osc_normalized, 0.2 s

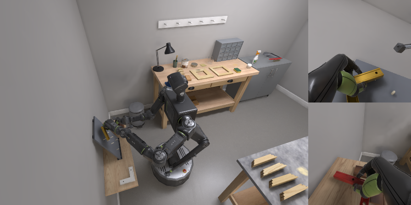R 581 -234 60, 55 -4 -83, -8 -100 0, 7, tips 17 31 125, 17 60 126, 6 45 63, -10 43 56, -22 41 51. L 634 -21 307, 66 -38 -65, -24 71 -66, 11, tips 16 -29 124, 16 -64 125, 7 -45 63, -10 -43 56, -22 -42 51. Base. Camera 484 805 1227, -22 -72 -66, -96 29 0

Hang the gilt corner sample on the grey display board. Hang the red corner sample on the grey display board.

[0.000, 0.000, 0.000, 0.000, 0.000, 0.000, 1.00, 0.000, 0.000, 0.000, 0.000, 0.000, 0.000, 0.000, 0.000, 0.000, 0.000, 0.000, 0.000, 0.000, 0.000, 0.000, 0.043, 0.002, -0.015, 0.000, 0.000, 0.000, 1.00, 0.000, 0.000, 0.000, 0.000, 0.000, 0.000, 0.000, 0.000, 0.000, 0.000, 0.000, 0.000, 0.000, 0.000, 0.000, 0.000, 0.000, 0.000]
